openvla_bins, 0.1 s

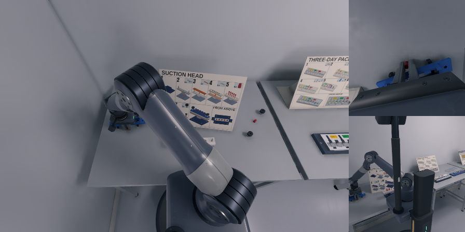R -260 66 831, -1 56 83, -100 2 -2, 12. Base. Head -2 56. Camera 743, 0 -56 -83

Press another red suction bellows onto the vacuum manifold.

128 125 122 128 130 130 0 128 128 128 128 128
